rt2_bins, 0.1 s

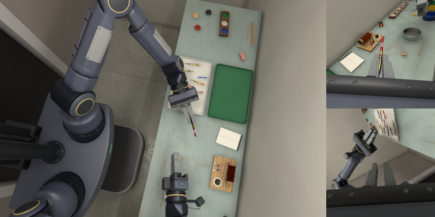R 438 82 191, -19 92 -34, -20 -38 -90, 13. L 474 237 141, 52 -77 -38, -86 -46 -22, 6. Camera 395 73 982, -5 22 -98, 98 21 0

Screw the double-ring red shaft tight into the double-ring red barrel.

0 128 128 129 130 115 132 225 140 142 121 129 135 136 255
